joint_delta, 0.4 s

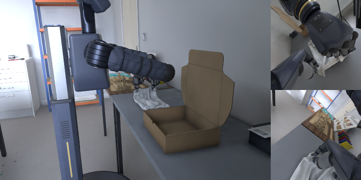R joints 71 -2 -89 94 67 -57 8, 356 223 71, 0 0 -100, 1 100 0, 0, tips 15 40 123, 16 55 124, 7 45 63, -10 43 56, -22 42 51. L joints 83 59 -98 99 120 -59 -68, 469 213 70, 0 0 -100, 10 100 0, 0, tips 4 -44 121, 17 -52 124, 7 -45 63, -11 -43 56, -22 -41 51. Torso joints 638. Base. Camera -38 -1119 433, 27 93 -25, 96 -28 -4

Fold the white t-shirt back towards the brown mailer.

R512526512537510485508500t504530484i506471485m500500500r500500500l500500500 L515489506516494498536500t513483493i503518491m500500501r500500500l501500501
